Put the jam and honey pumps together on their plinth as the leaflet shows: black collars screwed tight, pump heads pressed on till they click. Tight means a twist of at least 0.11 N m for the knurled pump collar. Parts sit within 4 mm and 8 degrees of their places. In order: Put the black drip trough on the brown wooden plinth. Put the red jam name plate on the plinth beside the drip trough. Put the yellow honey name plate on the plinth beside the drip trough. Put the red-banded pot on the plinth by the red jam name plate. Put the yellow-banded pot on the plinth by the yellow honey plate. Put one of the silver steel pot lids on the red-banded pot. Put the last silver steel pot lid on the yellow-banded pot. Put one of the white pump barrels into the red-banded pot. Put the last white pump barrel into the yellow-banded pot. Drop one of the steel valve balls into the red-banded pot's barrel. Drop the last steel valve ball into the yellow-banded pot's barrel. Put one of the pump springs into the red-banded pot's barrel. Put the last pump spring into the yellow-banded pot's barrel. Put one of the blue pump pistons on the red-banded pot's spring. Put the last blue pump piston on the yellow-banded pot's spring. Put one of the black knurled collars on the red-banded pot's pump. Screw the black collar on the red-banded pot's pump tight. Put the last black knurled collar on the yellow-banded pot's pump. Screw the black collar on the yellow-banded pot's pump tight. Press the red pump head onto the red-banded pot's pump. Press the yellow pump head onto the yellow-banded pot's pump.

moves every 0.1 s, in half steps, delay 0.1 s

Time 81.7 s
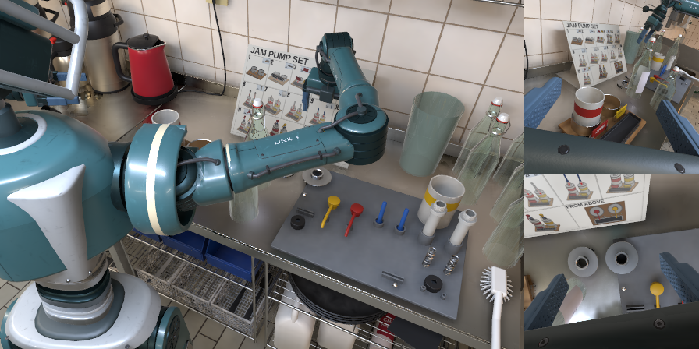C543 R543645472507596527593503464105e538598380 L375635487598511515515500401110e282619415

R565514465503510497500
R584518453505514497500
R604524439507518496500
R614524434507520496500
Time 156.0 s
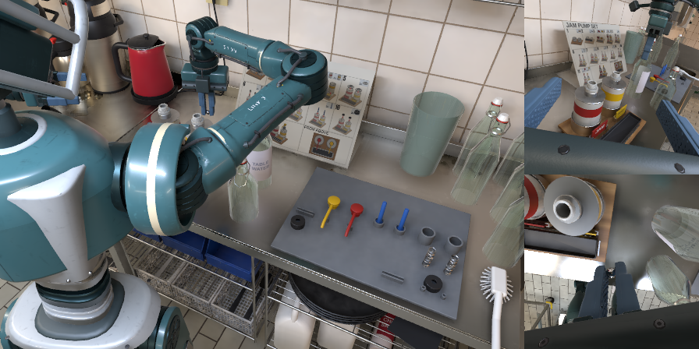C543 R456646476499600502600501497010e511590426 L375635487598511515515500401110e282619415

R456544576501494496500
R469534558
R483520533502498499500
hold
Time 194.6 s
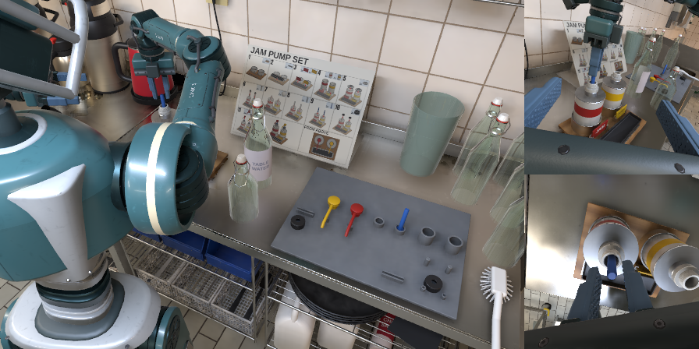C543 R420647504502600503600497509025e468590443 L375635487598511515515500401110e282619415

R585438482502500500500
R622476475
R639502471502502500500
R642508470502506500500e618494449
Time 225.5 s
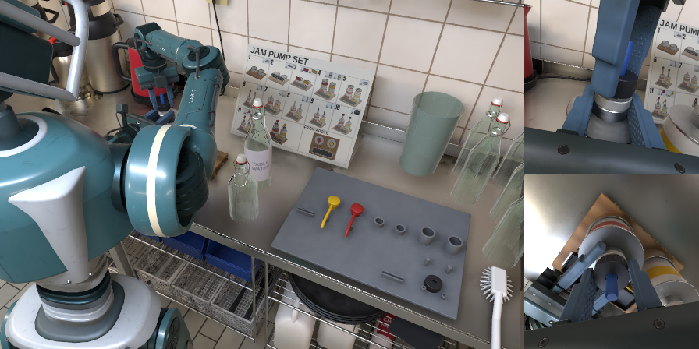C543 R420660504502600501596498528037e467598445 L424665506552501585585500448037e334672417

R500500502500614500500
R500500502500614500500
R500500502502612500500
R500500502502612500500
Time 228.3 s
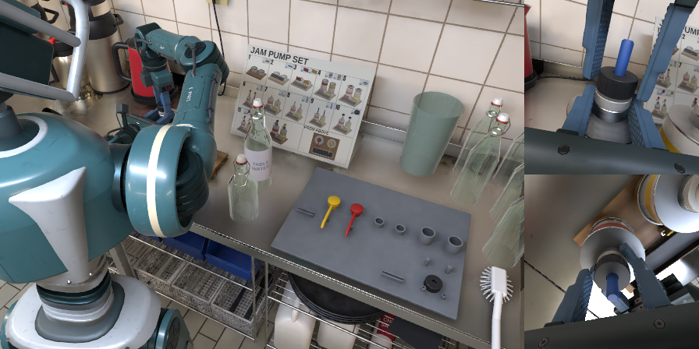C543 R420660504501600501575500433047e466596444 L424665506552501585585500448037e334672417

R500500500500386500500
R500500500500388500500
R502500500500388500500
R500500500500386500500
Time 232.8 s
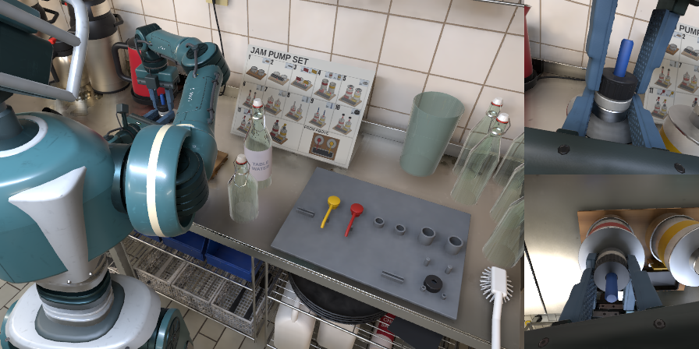C543 R420661504501600501591499458037e466596444 L424665506552501585585500448037e334672417

R500500502500614500500
R500500502500614500500
R500500502502612500500
R500500502502612500500
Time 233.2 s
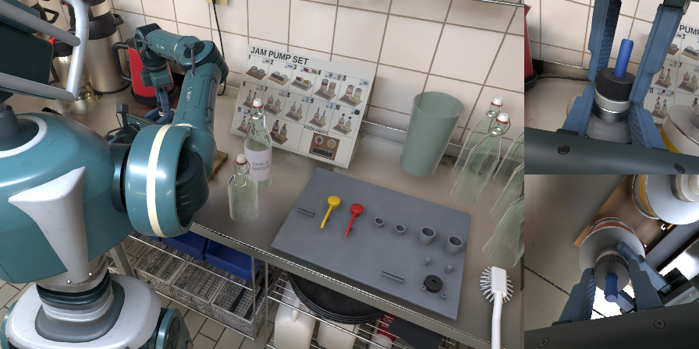C543 R420661504501600501531500405037e466595444 L424665506552501585585500448037e334672417

R500500500500606500510
R500500502500568500500
R500500500500526500500
hold
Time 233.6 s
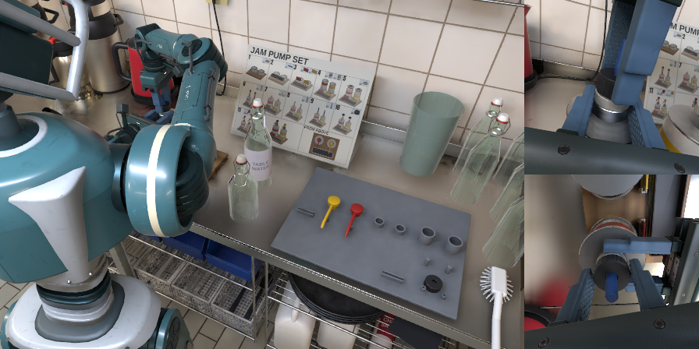C543 R420661504501600501472502404047e465594444 L424665506552501585585500448037e334672417

R500500500500500500500
hold
R500500500
hold
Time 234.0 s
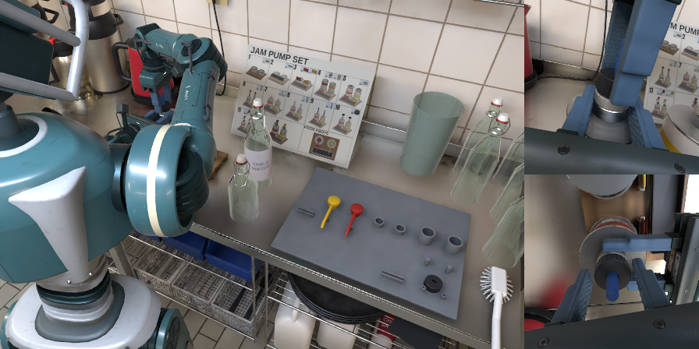C543 R420661504501600501471502404047e465594444 L424665506552501585585500448037e334672417

hold
R500500500500454500500
R500500500500410500500
R500500500500388500500
R500500498500386500500
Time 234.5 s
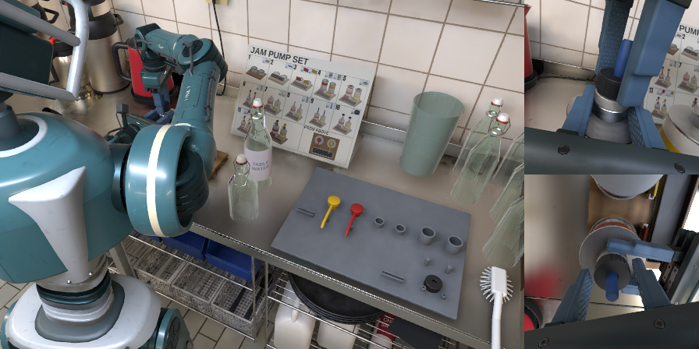C543 R420661504501600501512501401047e466595444 L424665506552501585585500448037e334672417

R500500498500386500500
R500500500500388500500
R502500500500388500500
R502502500500386500500
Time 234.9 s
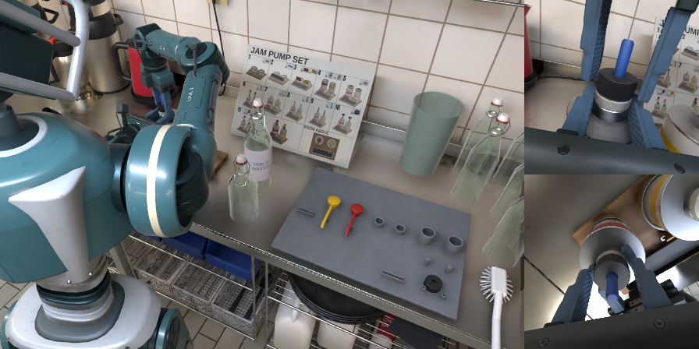C543 R420661504501600501581500441047e466597445 L424665506552501585585500448037e334672417

R500502500500386500500
R500500500500386500500
R500500500500386500500
R500500500500386500500
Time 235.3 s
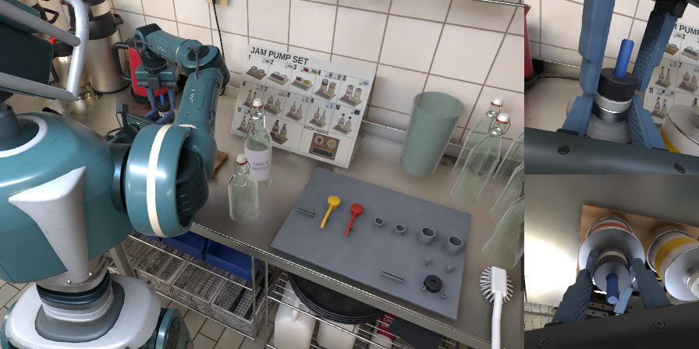C543 R420661504502600502598498520047e467599445 L424665506552501585585500448037e334672417

R500500500500388500500e502500499
R502500500500388500500
R502500500500386502500
R500502500500386502500
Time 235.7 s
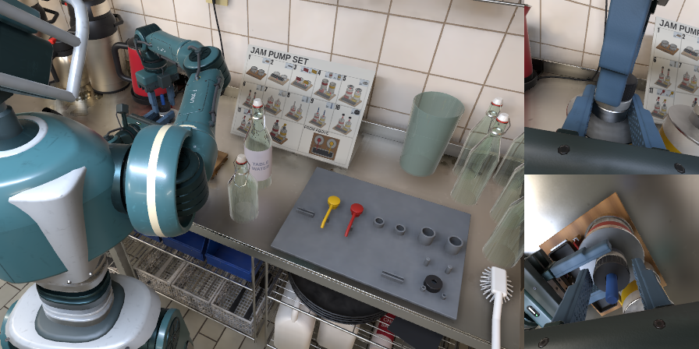C543 R420661504502600502553498585047e467599445 L424665506552501585585500448037e334672417

R500500500500386500500
R500500500500386500500
R500500500500386500500
R500500500500388500500
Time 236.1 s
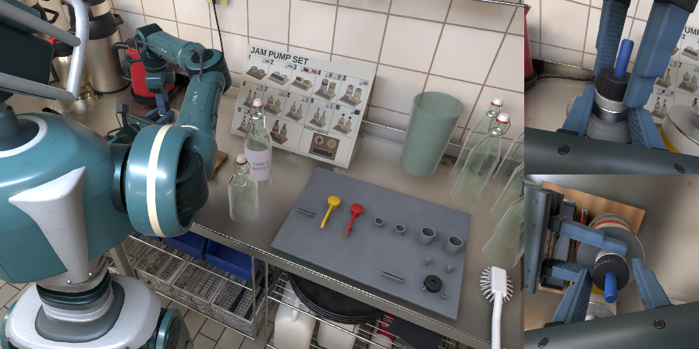C543 R420661504501600502473499596047e468601445 L424665506552501585585500448037e334672417

R500500500500388500500
R500502498500386500500
R500500498500386500500
R500500500500386500500
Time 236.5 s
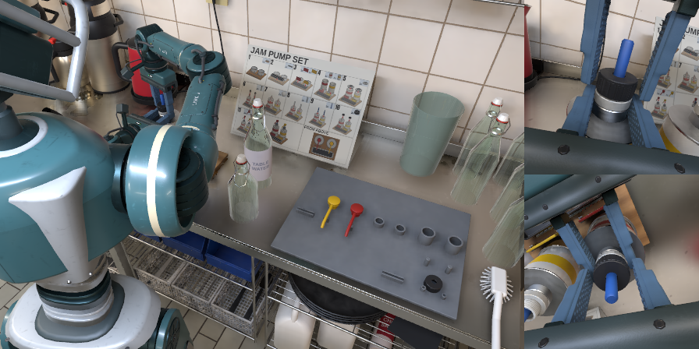C543 R420661504501600502411500546047e468602445 L424665506552501585585500448037e334672417

R500500500498386500500e494498500
R500500500498394500460
R500500500500432500460
R500500500500474500460
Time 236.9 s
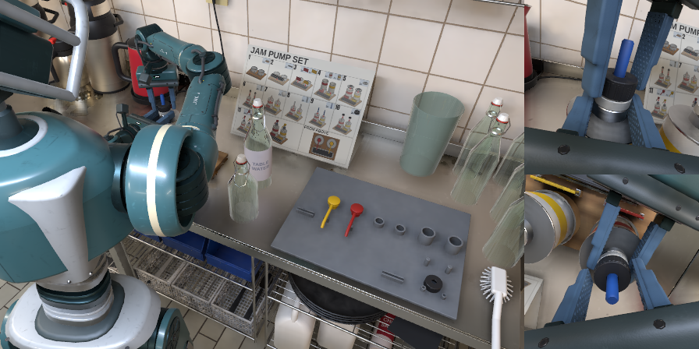C543 R420661504501600501404501471038e468602445 L424665506552501585585500448037e334672417

R502502500500496500490
R500502500500500500490
R502502500500502500490
hold
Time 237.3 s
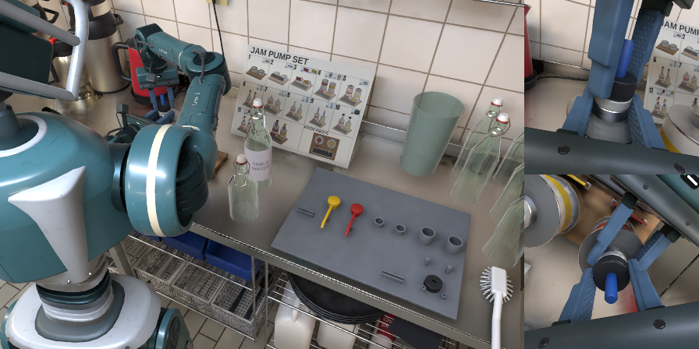C543 R420661504501600501406501467037e468602445 L424665506552501585585500448037e334672417

hold
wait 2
R502504500500546498500
R502504500500590498500
R500506500500612500500
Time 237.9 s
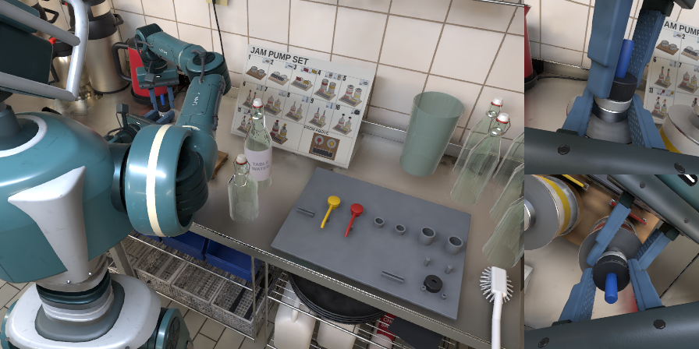C543 R420661504501600502401502488037e468602445 L424665506552501585585500448037e334672417

R502506500500614500500
R502506500500616498500
R500506500500616498500
R500506500500614498500
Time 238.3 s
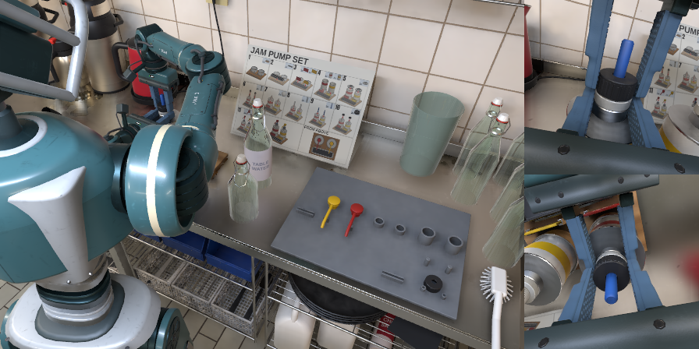C543 R420661504501600501423500564037e467601445 L424665506552501585585500448037e335672417

R502504500500614500500
R502504500500614500500
R500504500500616498500
R500504500500616498500e496490499
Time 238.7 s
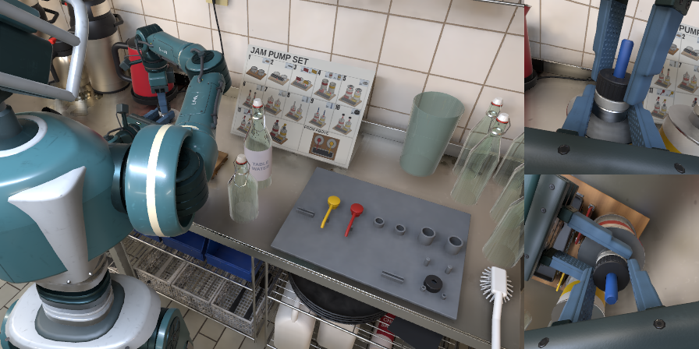C543 R420661504501600501494499600037e468601445 L424665506552501585585500448037e334672417

R500504500500616498500
R500504500500614498500
R500504502500614498500
R500504502500614500500
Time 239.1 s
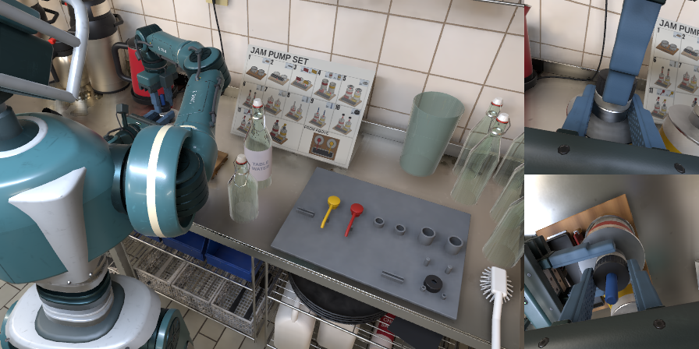C543 R420661504501600501569498572037e467599445 L424665506552501585585500448037e334672417

R500504502500616500500
R500504502500616498500
R500504502500616498500
R502504500500616500500
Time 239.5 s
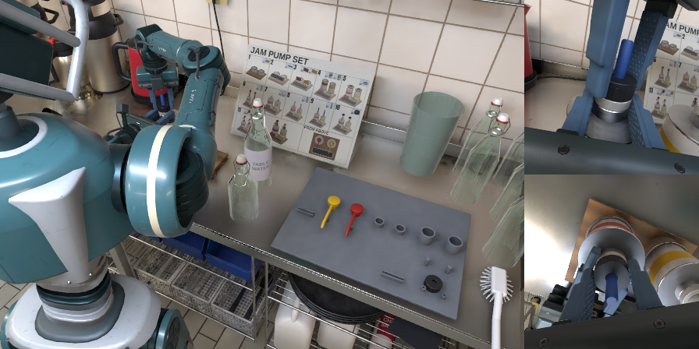C543 R420661504501600501600499499037e467598445 L424665506552501585585500448037e334672417

R501504502500616500500
R500504502500616500500
R498504500500616498490
R500504502500618500490
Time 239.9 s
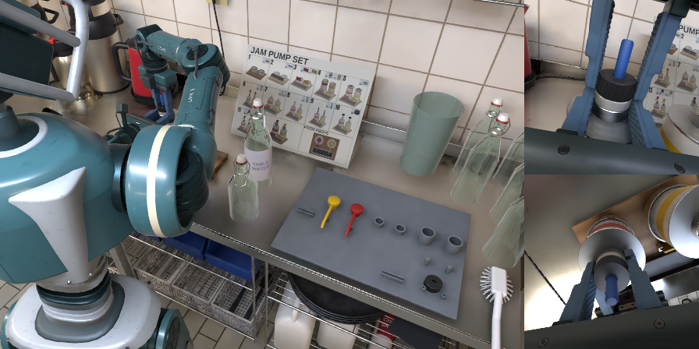C543 R420661504501600502568501426036e467597445 L424665506553501585585500447038e334672417

R500504502500616500490e494490499
R500504502500618500500
R500504502500608500500
R500504502500570500500
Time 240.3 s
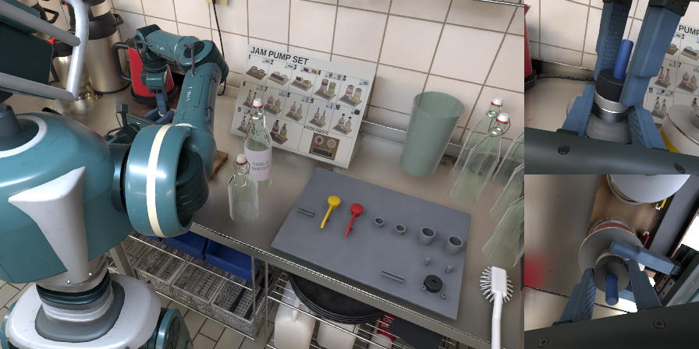C543 R420661504501600502493502400036e466595444 L424665506553501585585500447038e334672417

hold
R500504502500508500500
hold
hold
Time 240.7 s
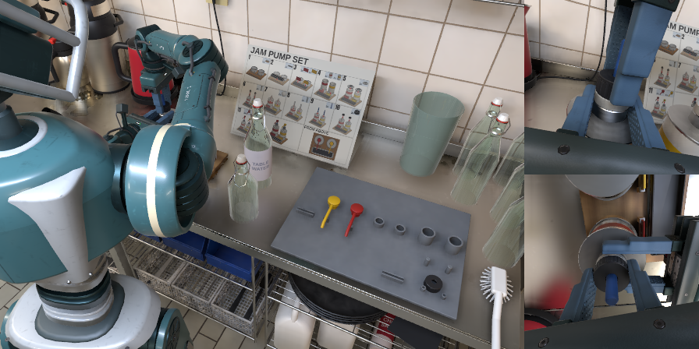C543 R420661504501600501471502404036e465595444 L424665506552501585585500448037e334672417

R500500502
R500496502500500500514
hold
hold
R498500500
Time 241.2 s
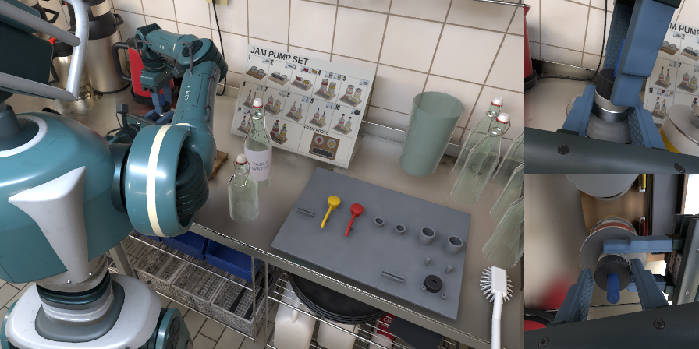C543 R420661504501600501471501404048e465594444 L424665506552501585585500448037e334672417

hold
hold
hold
R500500500500454500497
R500500498500406500500
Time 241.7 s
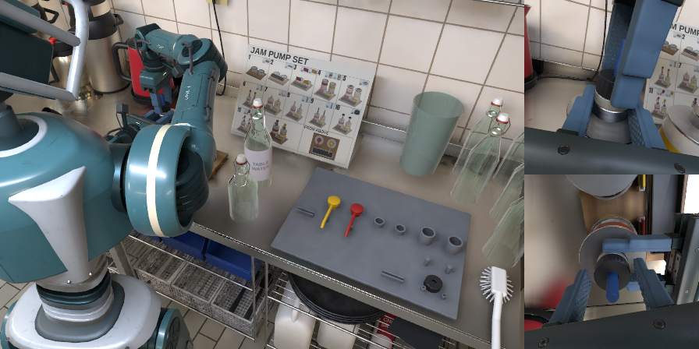C543 R420661504501600501473502404050e465595444 L424665506552501585585500448037e334672417

R502500499500386500500
R500500498500384500500
R500502500500384500500
R500502500500384500500
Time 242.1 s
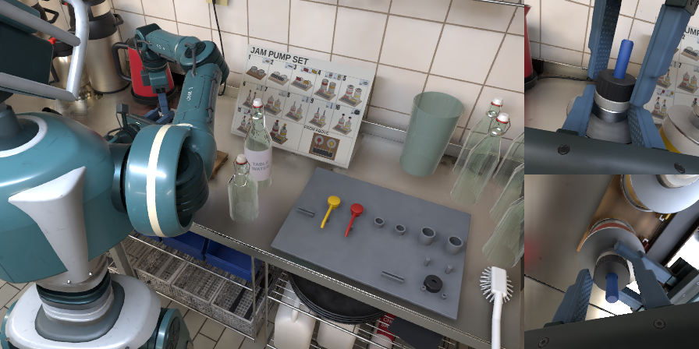C543 R420661504501600501552500415047e466596445 L424665506552501585585500448037e334672417

R502500499500384500500
R500500498500384500500
R500500500500384500500
R500500500500384500500
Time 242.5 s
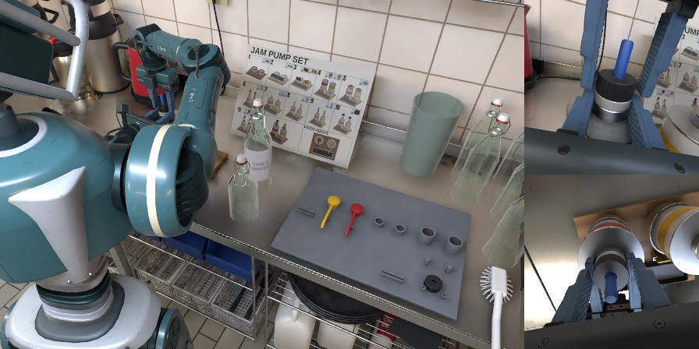C543 R420661504502600502598499482047e467598445 L424665506552501585585500448037e334672417

R502500500500386502500
R500502500500384502500e502498499
R500502500500384500500
R500500500500384500500
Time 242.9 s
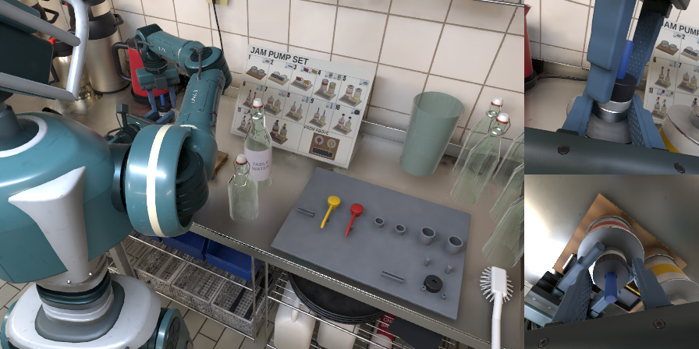C543 R420661504501600502579498561047e468598445 L424665506552501585585500448037e334672417

R500500500500384500500
R502500500500392500460
R500500500500432500460
R500500500500474500460
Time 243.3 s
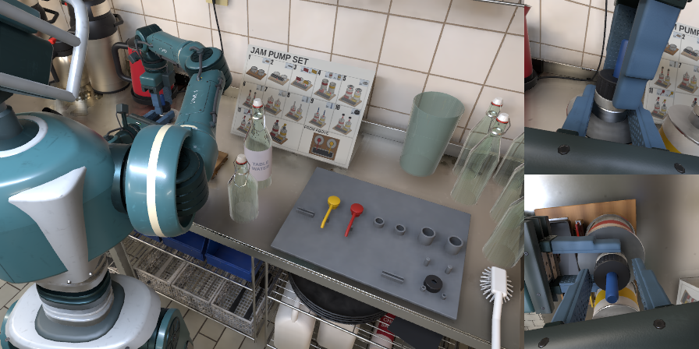C543 R420661504501600502513498599040e468599445 L424665506552501585585500448037e334672417

R498500500500496500462
R498500500500508500500
R498502500500546500500
R500504500500588500500
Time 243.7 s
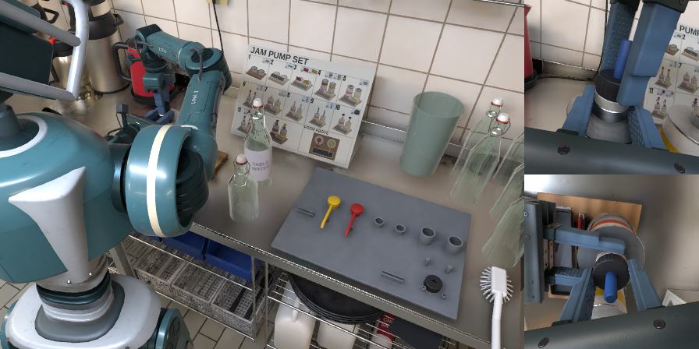C543 R420661504501600502514498599037e468599445 L424665506552501585585500448037e334672417

R500504502500612500500
R500504500500618500500
R502504500500620500500
R502504500500618500500
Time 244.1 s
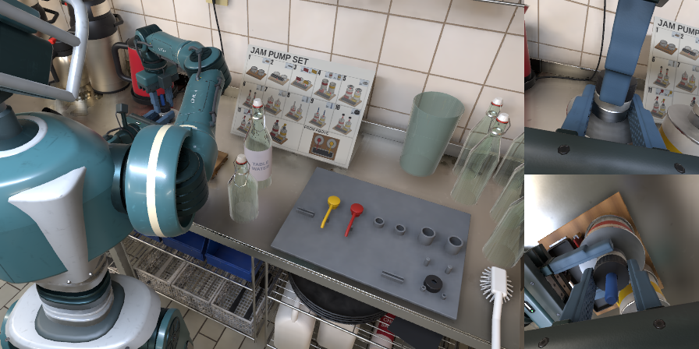C543 R420661504501600502580498561036e468599445 L424665506553501585585500447038e334672417

R500504500500618500500
R500504500500620500500
R500504500500618500500
R500504500500618500500
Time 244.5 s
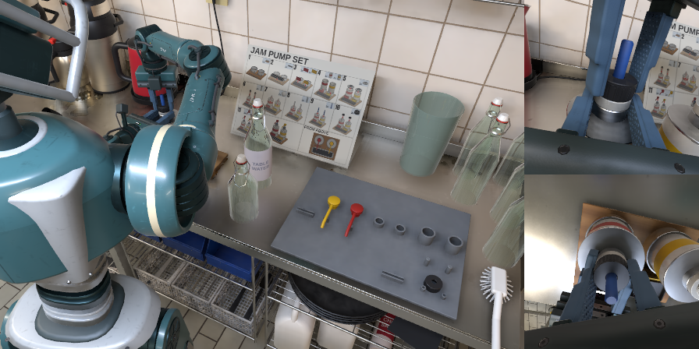C543 R420661504501600502598499482036e467598445 L424665506553501585585500447038e334672417

R502504500500618500500
R502504500500616500500e494488500
R502504500500620500500
R500504500500618500500
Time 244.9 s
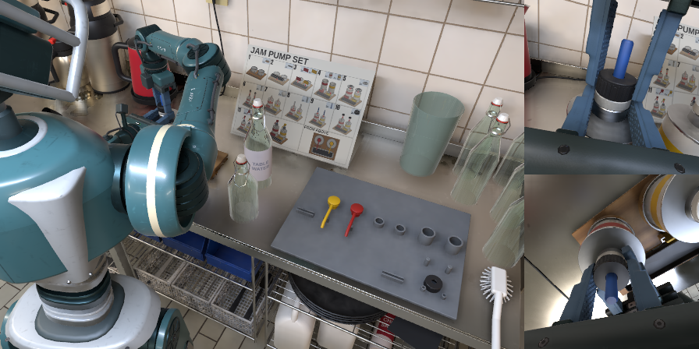C543 R420661504501600502552501415036e467595444 L424665506552501585585500448038e334672417

R502504500500618500500
R502504500498610500500
R502504500498572500500
hold
